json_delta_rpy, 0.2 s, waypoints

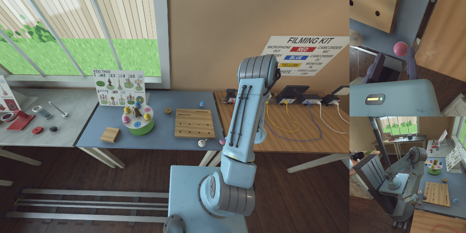R 388 -157 93, 40 24 -88, 51 -86 -1, 52. Base. Head 2 53. Camera 14 187 776, 61 2 -80, 4 -100 0

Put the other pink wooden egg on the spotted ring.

{"arm": {"position": {"x": 1.0, "y": 1.0, "z": -25.0}}, "base": {"forward": 0.0, "left": -0.5, "turn_left": 0.0}, "head": {"pan": -0.9, "tilt": -0.1}}
